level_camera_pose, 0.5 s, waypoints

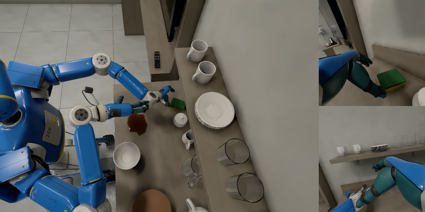R -47 657 340, 39 58 71, 92 -22 -33, 96, tips 15 -12 123, 21 106 124, 4 106 125. L 166 976 537, 53 85 -1, -24 14 -96, 90, tips 15 6 124, 21 -99 126, 4 -100 125. Base. Camera 1067, 8 90 44, 100 -9 0
R488664335539558571592478467096t500500500i500500500m500500500 L541744384553585499476514404090t500500500i500500500m500500500 B500500500

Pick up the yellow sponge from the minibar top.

R489664335539558571592478467096 L553757383553585500476514404076t500490501i500506500m500507500
